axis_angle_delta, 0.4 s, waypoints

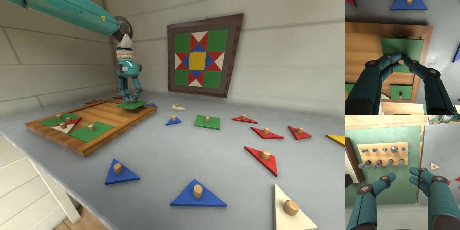R 375 -540 297, -1 0 -100, 0 100 0, 28, tips 0 -23 145, 12 22 147, -12 22 147. L 525 397 72, 0 0 -100, 2 -100 0, 4, tips 0 11 145, 12 -10 146, -12 -10 146. Base. Camera 184 41 207, 82 40 -41, 44 -90 0

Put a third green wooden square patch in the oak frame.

right position: 0.0 0.0 0.0; gripper: 2.9; thumb: 0.0 -0.1 0.0; index: 0.0 0.0 0.0; middle: 0.0 0.0 0.0
left position: 0.0 -0.1 -1.3; rotation: 0.69 -0.18 -0.70 0.3; gripper: 0.0; thumb: 0.0 -0.4 -0.2; index: 0.0 0.2 -0.1; middle: 0.0 0.3 -0.1
base: 0.0 0.0 0.0
